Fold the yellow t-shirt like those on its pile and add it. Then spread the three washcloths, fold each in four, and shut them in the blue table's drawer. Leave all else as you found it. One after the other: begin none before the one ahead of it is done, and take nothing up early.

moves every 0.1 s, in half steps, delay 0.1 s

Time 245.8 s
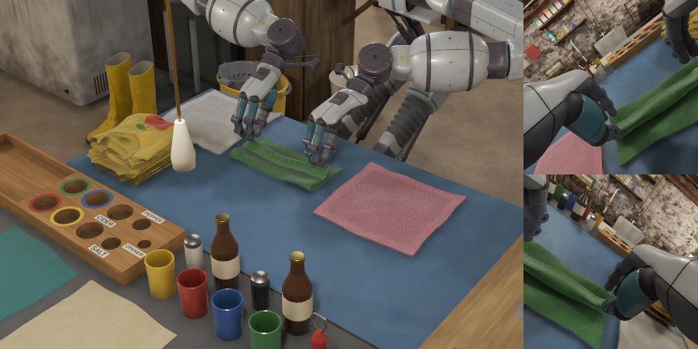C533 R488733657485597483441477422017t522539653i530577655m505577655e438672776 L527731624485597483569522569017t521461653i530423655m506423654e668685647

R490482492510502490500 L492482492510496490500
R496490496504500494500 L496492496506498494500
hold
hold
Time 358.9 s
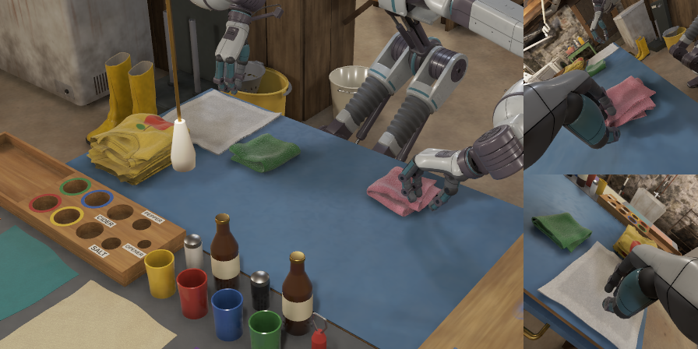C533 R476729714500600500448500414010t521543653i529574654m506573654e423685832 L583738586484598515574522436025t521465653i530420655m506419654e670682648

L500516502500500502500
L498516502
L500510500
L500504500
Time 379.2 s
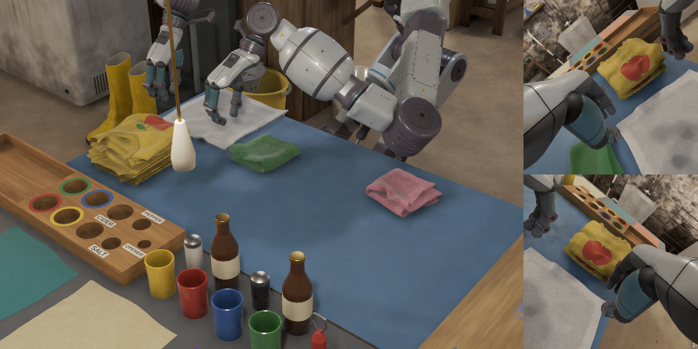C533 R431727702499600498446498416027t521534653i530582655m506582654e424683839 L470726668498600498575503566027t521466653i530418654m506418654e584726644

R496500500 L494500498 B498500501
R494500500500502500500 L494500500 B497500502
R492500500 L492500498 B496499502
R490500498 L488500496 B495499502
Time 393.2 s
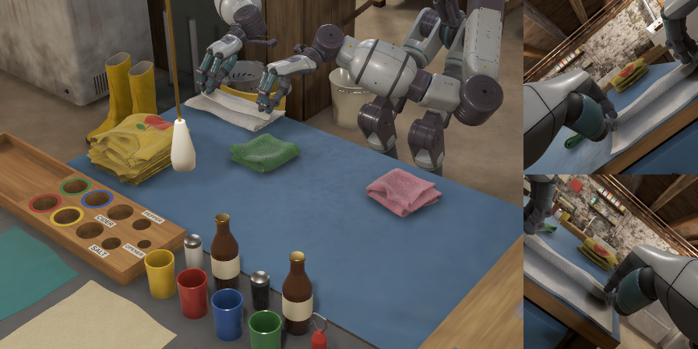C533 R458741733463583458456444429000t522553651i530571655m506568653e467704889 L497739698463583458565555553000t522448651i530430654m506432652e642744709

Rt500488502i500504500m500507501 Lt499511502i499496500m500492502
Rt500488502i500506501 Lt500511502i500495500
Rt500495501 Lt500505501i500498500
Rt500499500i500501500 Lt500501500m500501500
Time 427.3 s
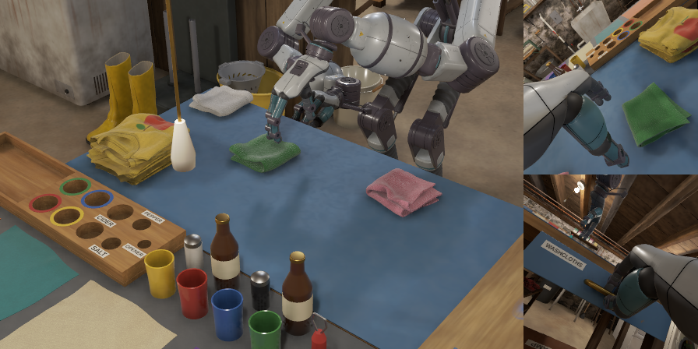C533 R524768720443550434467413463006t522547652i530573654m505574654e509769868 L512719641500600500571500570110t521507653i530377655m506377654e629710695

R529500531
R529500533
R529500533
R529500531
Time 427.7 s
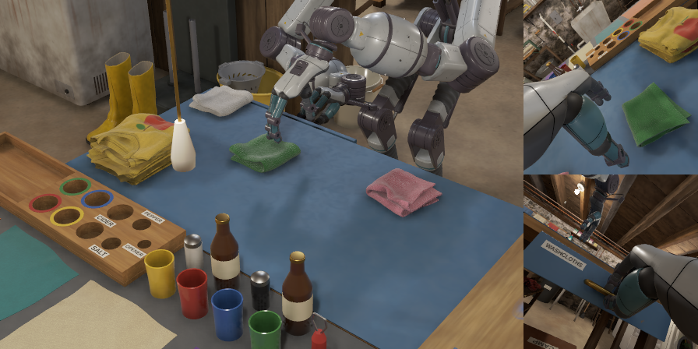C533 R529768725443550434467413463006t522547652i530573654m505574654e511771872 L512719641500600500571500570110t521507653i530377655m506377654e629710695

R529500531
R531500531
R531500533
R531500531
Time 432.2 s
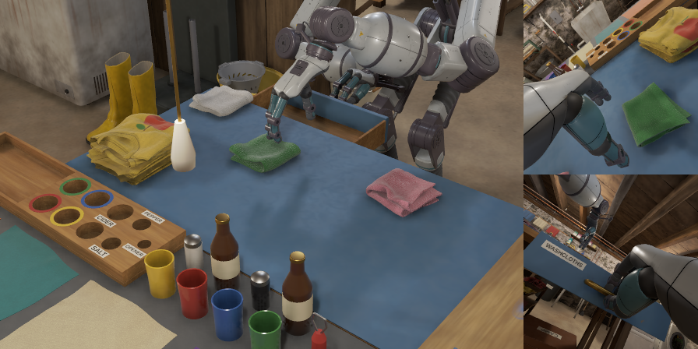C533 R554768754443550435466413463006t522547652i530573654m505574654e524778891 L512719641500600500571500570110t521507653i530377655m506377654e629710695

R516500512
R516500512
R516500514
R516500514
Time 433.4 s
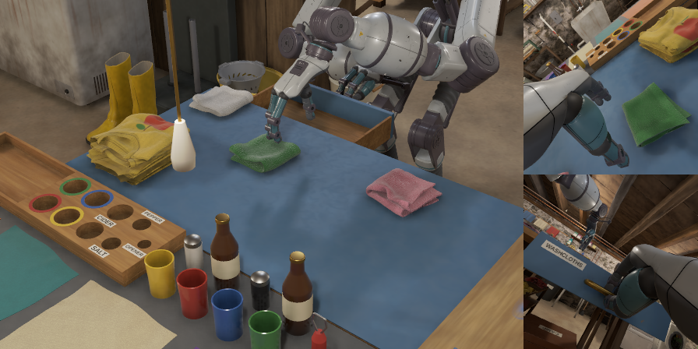C533 R559768760443550435466413463006t522547652i530573654m505574654e527779896 L512719641500600500571500570110t521507653i530377655m506377654e629710695

R516500512
R516500512
R516500512
R516500514
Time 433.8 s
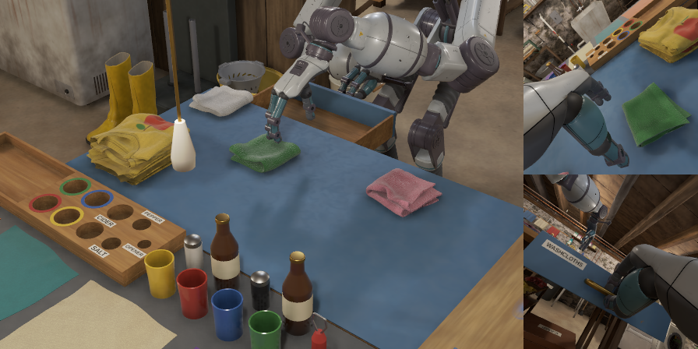C533 R561768762442550435467413463006t522547652i530573654m505574654e528779897 L512719641500600500571500570110t521507653i530377655m506377654e629710695

R518500514
R516500512
R516500512
R516500512
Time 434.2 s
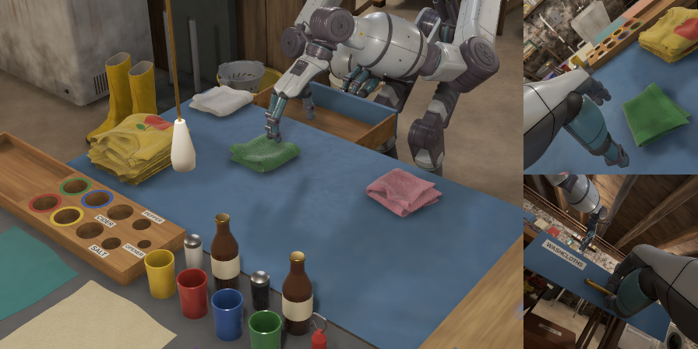C533 R562768764442550435467413463006t522547652i530573654m505574654e530779898 L512719641500600500571500570110t521507653i530377655m506377654e629710695

R516500512
R516500512
R516500512
R516500512
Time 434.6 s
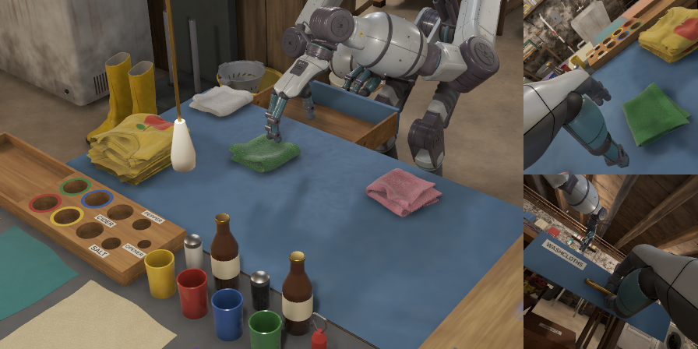C533 R564768765442550435467413463006t522547652i530573654m505574654e531779900 L512719641500600500571500570110t521507653i530377655m506377654e629710695

R516500512
R518500512
R518500514
R518500514
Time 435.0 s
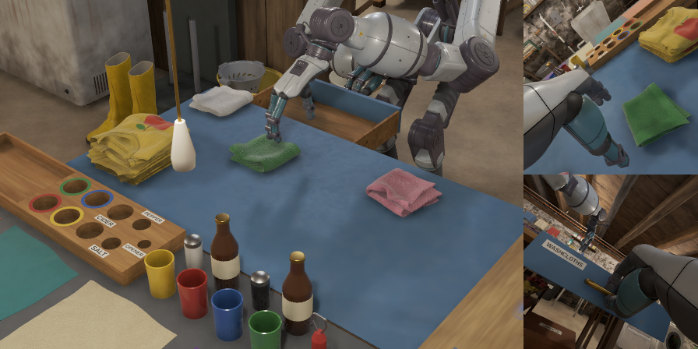C533 R566768767442550435467413463006t522547652i530573654m505574654e532780901 L512719641500600500571500570110t521507653i530377655m506377654e629710695

R516502512
R516500512
R518500514
R518500514
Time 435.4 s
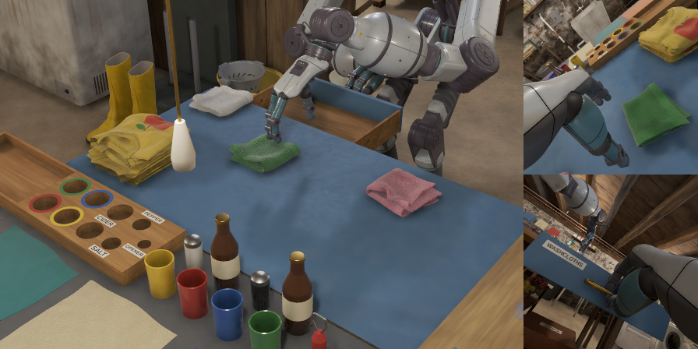C533 R567768769442550435467413463005t522550651i530575655m505576655e533780902 L512720641500600500571500570110t521507653i530377655m506377654e629710695

R514504510
R494502496500500500500t501504499i499488496m501493498
R490502492t501501500i499491497m501493498
Rt501497501i500494498m501497499
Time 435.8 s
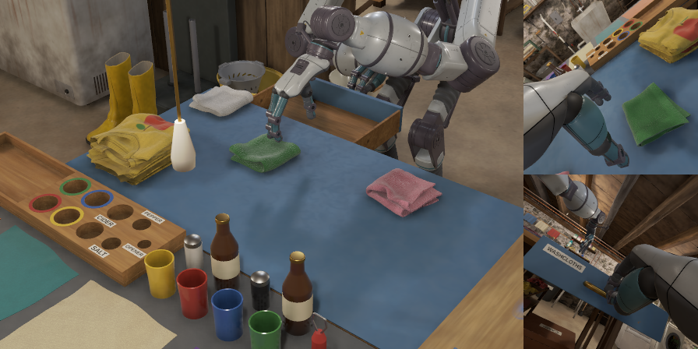C533 R568767770442549435468413463000t521558648i529570653m506571653e533780903 L512719641500600500571500570110t521507653i530377655m506377654e630710695

Rt501494502i500498499m500499500
Rt500491503i501500500m500501500
hold
hold
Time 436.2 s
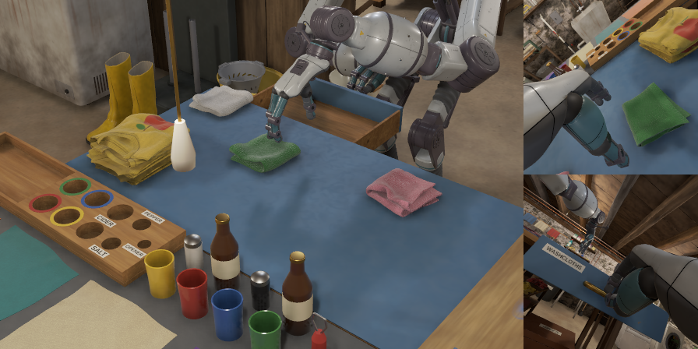C533 R568767770442549435468413463001t522550651i530570653m506572653e533780903 L512719641500600500571500570110t521507653i530377655m506377654e630710695

R500502498i500500501
R500496498i499500500
R500488498
R502480498t500498501i500501500m500501501
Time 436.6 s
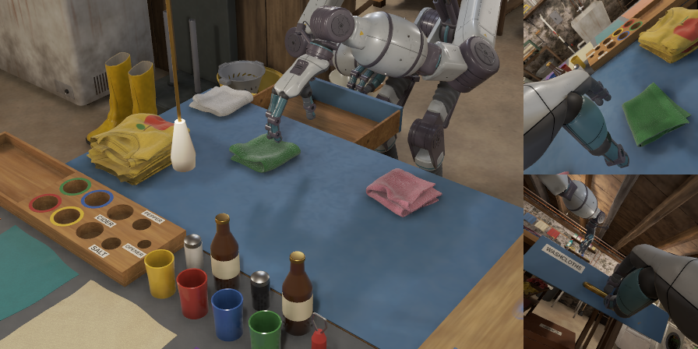C533 R568766769442549435467413463003t521548652i530570653m506572653e533780903 L512719641500600500571500570110t521507653i530377655m506377654e629710695

R504470494t500494501i500505501m500503501
R502456486t500493501i500505501m500504501e503508472
R495444476t500493501i500505501m500504501e497508460
R487440466t500495501i500504501e495508454
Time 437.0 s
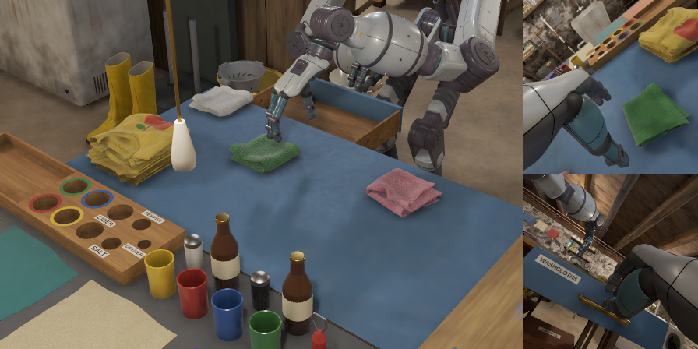C533 R568756766442549435467413463014t521541653i530575654m506576654e534782897 L512719641500600500571500570110t521507653i530377655m506377654e629710695

R477446461502498500500i500503500m500502500e491504454
R463458457506498498500t500497500i500503500m500503500e479498456
R451472453510496496500m500502500e469492457
R443478449510496496500t500496500i500503500m500504500e461486457
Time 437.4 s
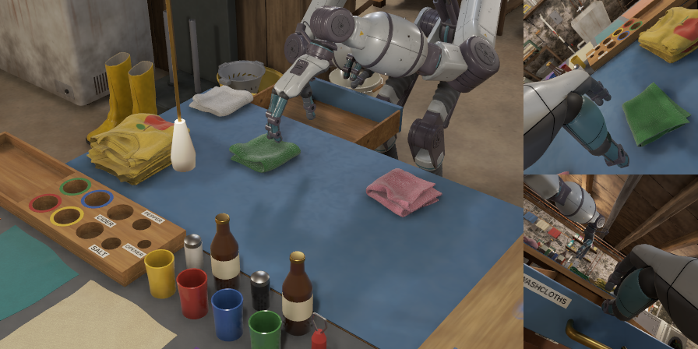C533 R561747757444553436467415458021t521537653i530579655m506579655e530782887 L512719641500600500571500570110t521507653i530377655m506377654e630710695

R441482449510496496500t500498500m500502500e457482459
R441482453512496496500t500496500i500504500m500504500e457480461
R443482459514494496500t500498500i500502500m500502500e451474467
R445482463518488498500t500496500i500504500m500504500e439464473
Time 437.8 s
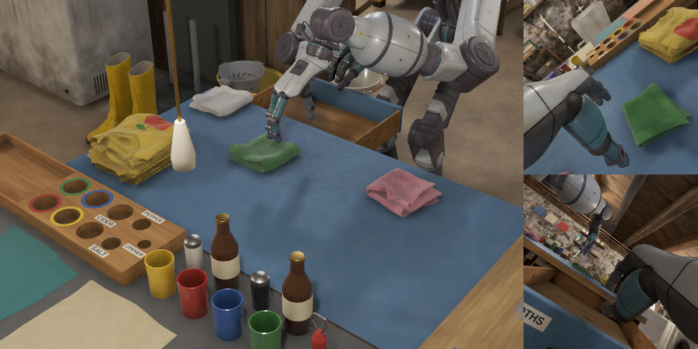C533 R549744747448560440467420450028t521534653i530582655m506583655e521777878 L512719641500600500571500570110t521507653i530377655m506377654e630710695

R447482469522484498500t500498500i500502500m500502500e430454478
R449480473522484498500t500496500i500504500m500504500e426448482
R447480477522484496500t501498500i500502500m500502500e424442486
R446480479524482497500t501496500i500503500m500503500
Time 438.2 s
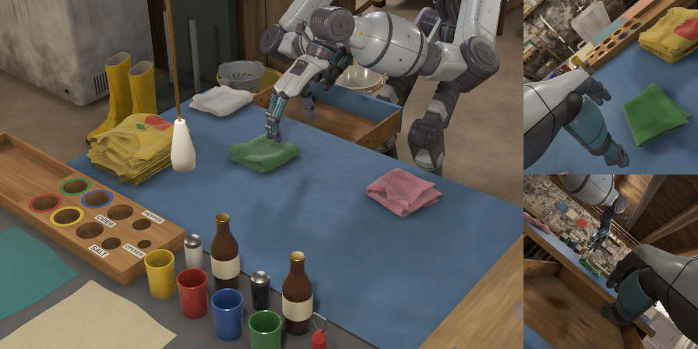C533 R538740740455570445473430434035t521530653i530586655m506586655e506767874 L512719641500600500571500570110t521507653i530377655m506377654e630710695

R446480483524482499500t500498500
R448480485522482498500t500496500i500504500m500503500
R448482485522484496500t500498500i500502500
R448484485524484497500t500496500i500504500m500504500e438426497
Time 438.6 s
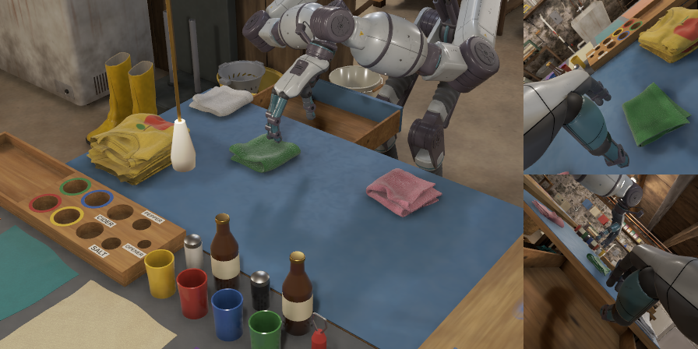C533 R527737737462579452482443420042t521527653i530589655m506589655e492753872 L512719641500600500571500570110t521507653i530377655m506377654e630710695

R448484485524482497500t500498500i500502500m500502500e440424499
R448484485522482496500t500496500i500503500m500504500e448428501
R450488485522482496500t500498500m500502500
R450488487520480496500t500496500i500503500m500503500
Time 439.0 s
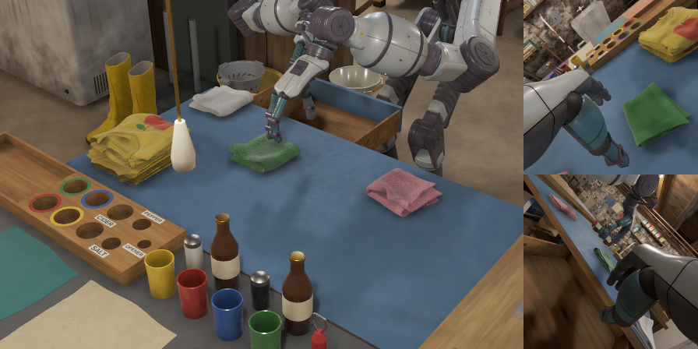C533 R517735734468587463493458409048t521524653i530592655m506593655e481738871 L512719641500600500571500570110t521507653i530377655m506377654e630710695

R450490487516478494500t500498500i500502500
R450490487514476494500t500496500i500503500m500503500
R450490487512474494500t500498500m500502500
R450490489512474494500t500496500i500503500m500503500
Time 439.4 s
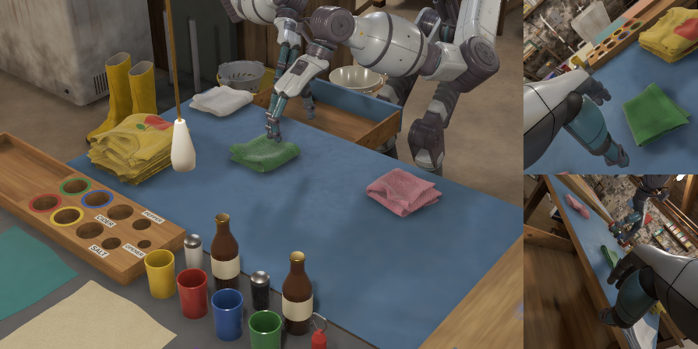C533 R507733731476592468509469405055t521521653i530596655m506596655e474726873 L512719641500600500571500570110t521507653i530377655m506377654e630710695

R450492489512476494500t500498500
R450494489512476494500t500497500i500503500m500503500
R450494489512474494500
R452492491512474494500t500497500i500503500m500503500
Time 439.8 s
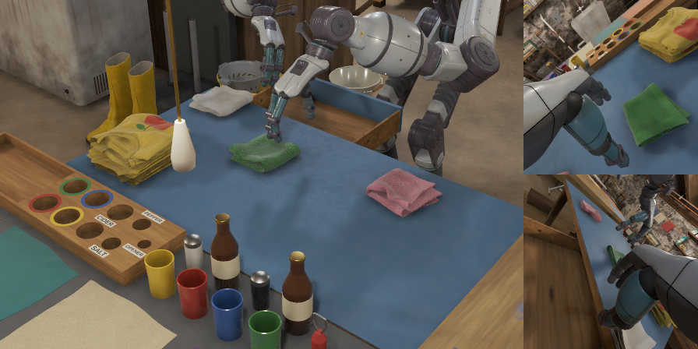C533 R496731728485595473526478406061t521518653i530599655m506599655e471717873 L512719641500600500571500570110t521507653i530377655m506377654e630710695

R452492491512474494500
R452494489512476494500t501496500i500503500m500503500e491472470
R454494489514476494500t501498500m500501500
R456494489514474494500t500497500i500503500m500503500
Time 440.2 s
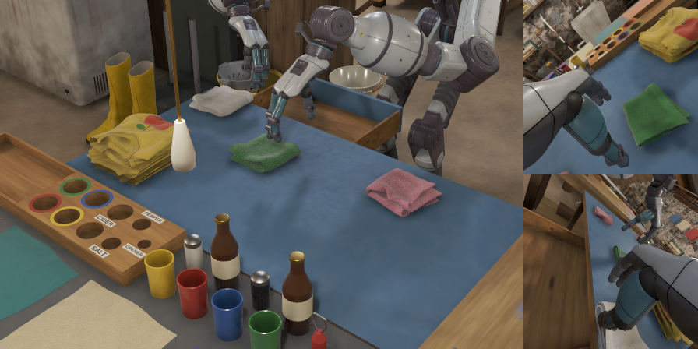C533 R486730726493598481543485411067t521514653i530602655m506602655e469712867 L512719641500600500571500570110t521507653i530377655m506377654e629710695

R456496487512474496500t500498500m500502500
R454498487512476496500t500496500i500503500m500503500
R456498487514476496500t500498500
R458498487514476496500t500497500i500503500m500503500
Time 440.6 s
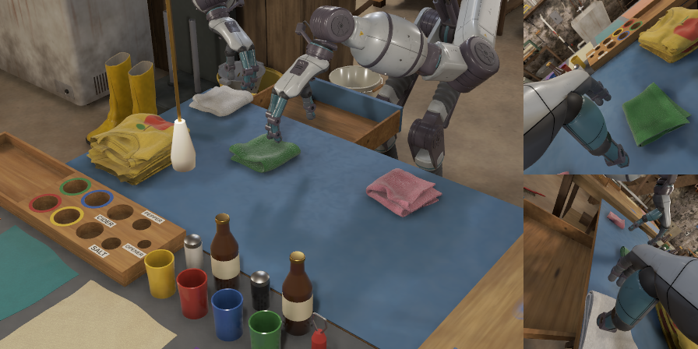C533 R477729724499599489559492420073t521511653i530605655m506604655e469709855 L512719641500600500571500570110t521507653i530377655m506377654e629710695

R460502485512476496500
R464510485510476498500t500498500i500502500m500502500
R470520487510480500500
R478524490508484502500
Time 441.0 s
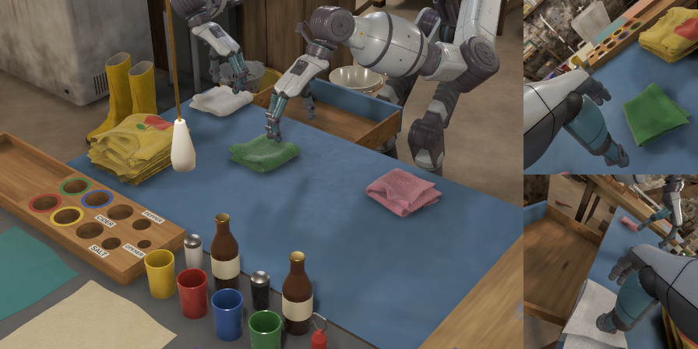C533 R469731721503600497572496431077t521509653i530607655m506607655e471706842 L512719641500600500571500570110t521507653i530377655m506377654e629710695

R486520494504490502500
R494510498502496502500
hold
hold
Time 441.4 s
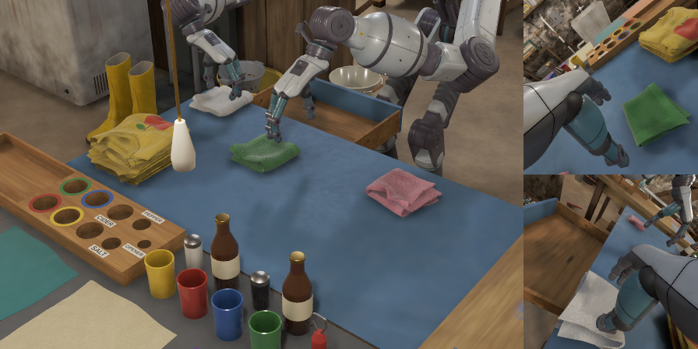C533 R467734720502600499575498434077t521509653i530607655m506607655e472705839 L512719641500600500571500570110t521507653i530377655m506377654e629710695

R500500500
R500506500t500502500i500499500
R500516502t500505500i500497500m500498500
R502524504t500501500i500499500m500499500e500506510
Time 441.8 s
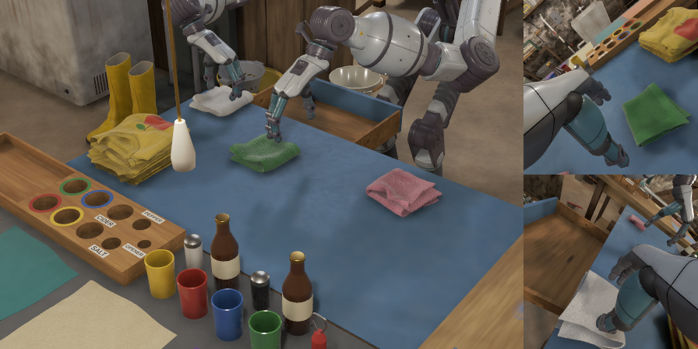C533 R468735720502600499575498434076t521510653i530607655m506607655e472706839 L512719641500600500571500570110t521507653i530377655m506377654e629710695

R502526502i500499500m500499500
R502522502
R500520500
R500512500
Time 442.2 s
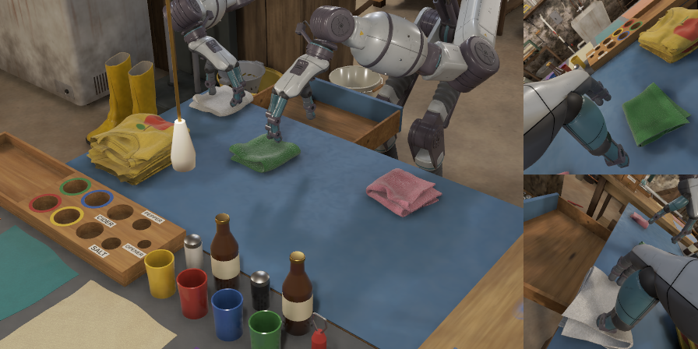C533 R468740721502600499575498434074t521511653i530605655m506606655e472708841 L512719641500600500571500570110t521507653i530377655m506377654e630710695

R500506500
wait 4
R500504500
R500506500m500499499
hold
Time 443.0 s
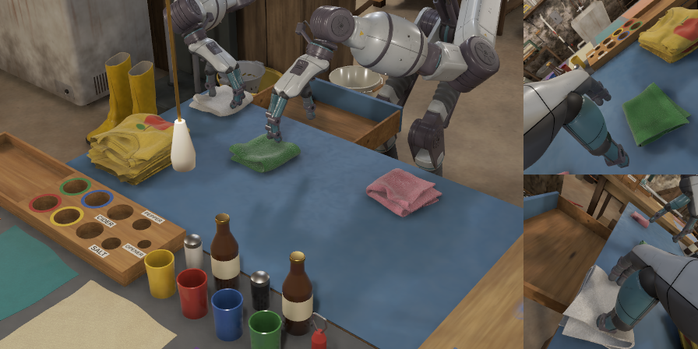C533 R468741721502600499575498434074t521511653i530605655m506606655e473708841 L512719641500600500571500570110t521507653i530377655m506377654e630710695

hold
R500506500t501500500
Ri499501500
Rm500500501
R498506500
Rt501502500i500499500m500499501
R500508500t500504500i501498500m500499500
Rt500512500i501493500m500496500
R500506500t501519499i500489499m500494499
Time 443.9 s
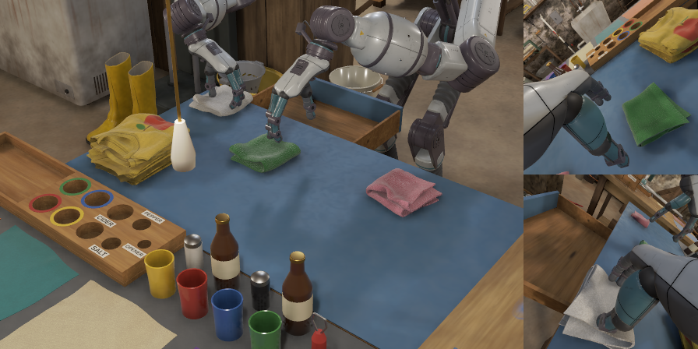C533 R468742721502600499575498434072t521512653i530603655m506604655e473708841 L512719641500600500571500570110t521507653i530377655m506377654e630710695

Rt501521498i500488499m500493499
Rt501518498i500488499m500492499
R500506500t501510499m500493500
R500506500t500502500i500497500m500496500
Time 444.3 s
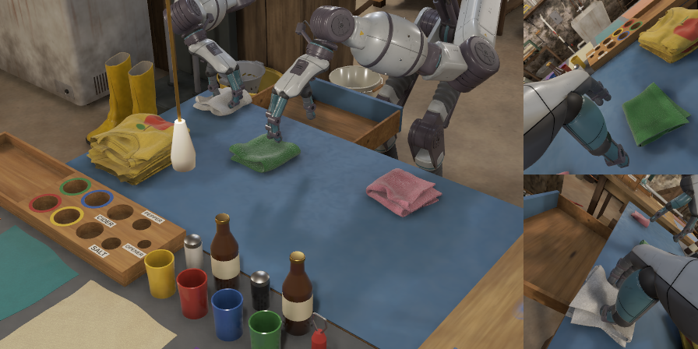C533 R468742721501600499575498434040t522532652i530590654m506596654e473708841 L512719641500600500571500570110t521507653i530377655m506377654e630710695

Rt500492501i500504501m500501501
Rt499487502i500508501m500504501
Rt500486502i500508501
Rt500487501i500507500m500504500
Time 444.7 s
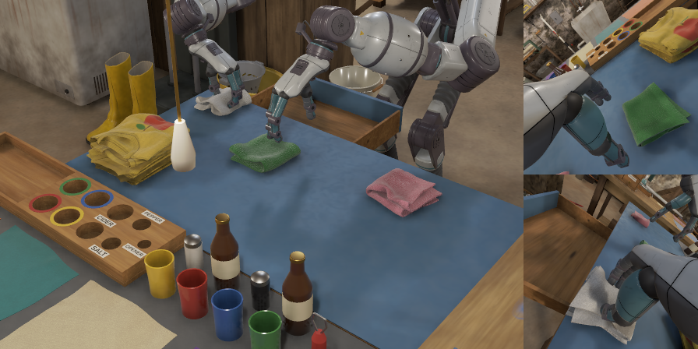C533 R468742721502600499575498434048t521526653i530594655m506595654e473708841 L512719641500600500571500570110t521507653i530377655m506377654e630710695

Rt500490500
Rt500492500i500502500m500502500
R498508500t500499500i500499500m500500501
Rt500503500
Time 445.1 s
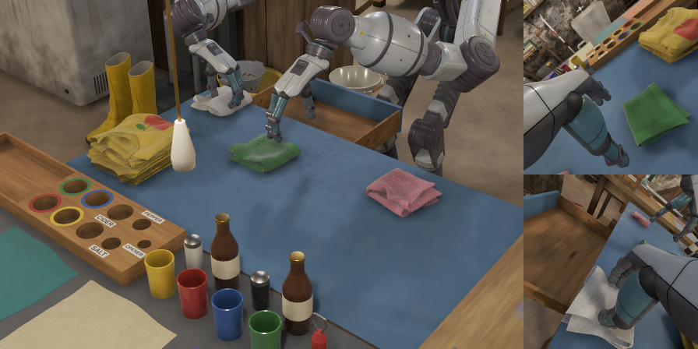C533 R468742721501600499575498434060t521518653i530599655m506598654e473708841 L512719641500600500571500570110t521507653i530377655m506377654e630710695

Rt501513499i500493500m500497500
Rt501522497i500487499m500494499
Rt502529494i500483497m500491497
Rt502524495i500485497m500490498
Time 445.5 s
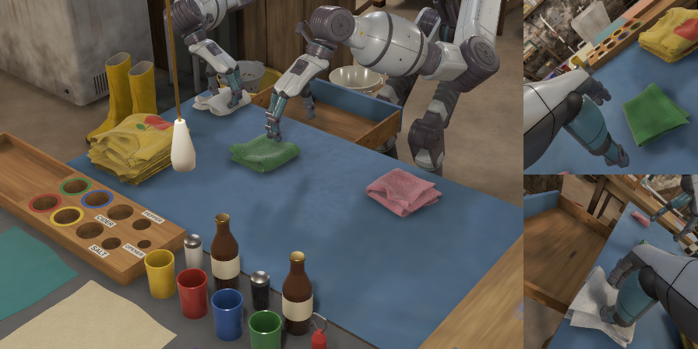C533 R468742721501600499575499434040t522531652i530590654m506594654e473708841 L512719641500600500571500570110t521507653i530377655m506377654e629710695

Rt501512497i500491498m500492499
Rt500504500i500495500
R500506500t500500501i500497500m500497501
Rt499498501i500499500m500499501
R500508500t499497502i500499500m500499501
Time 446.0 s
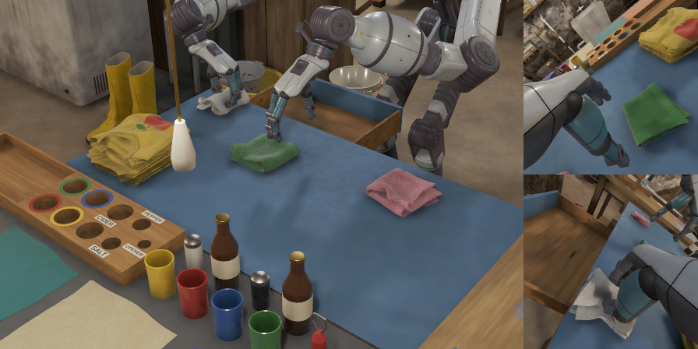C533 R468742721502600499575498434024t522540651i530584654m506586654e473709841 L512719641500600500571500570110t521507653i530377655m506377654e630710695

Rt499496502i500500501
Rt499496501
Rt499495501i500500501
Rt499492501i500501500m500501500
R498508502t499491502i500502500m500501501
Rt499491502
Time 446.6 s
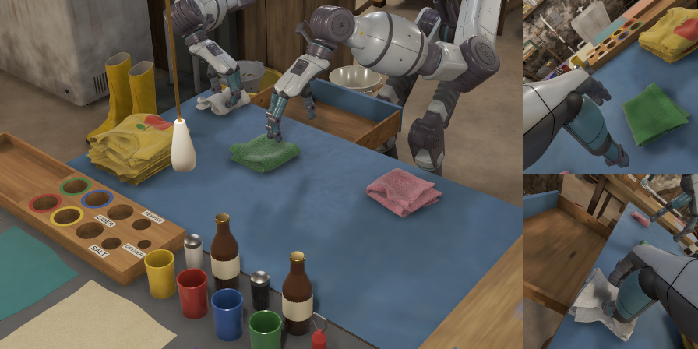C533 R468742721502600499575498434027t522538652i530585655m506586654e473709841 L512719641500600500571500570110t521507653i530377655m506377654e630710695

Rt500491502m500501501
R498508500500500500500t500496501i500498500m500499500
Rt500498501m500498500
Rt500500501
Rt500502500i500496500m500496500
